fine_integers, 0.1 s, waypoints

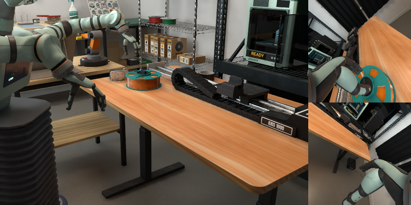R 515 -297 934, -1 0 -100, 98 19 -1, 81, tips 13 -11 103, 17 87 105, 3 90 105. L 485 526 926, 0 0 -100, -92 38 0, 42, tips 13 -12 104, 17 -67 105, 4 -67 105. Base. Camera 834 -1155 1273, -12 93 -34, 99 13 0
51533,-29709,93366,-19930,-24200,39,8060,1300,-1075,10319,1737,8740,10480,316,9021,10505,48483,52615,92611,-17443,26106,-8,4189,1297,-1225,10427,1745,-6657,10549,386,-6692,10483,0,0,0

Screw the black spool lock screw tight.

51548,-29692,93276,-20056,-24130,59,8060,1353,-1094,10331,1814,8919,10458,319,9016,10504,47236,51964,93659,-17479,26226,-24,4252,1289,-1174,10498,1723,-6733,10507,388,-6695,10480,-14,-8,6
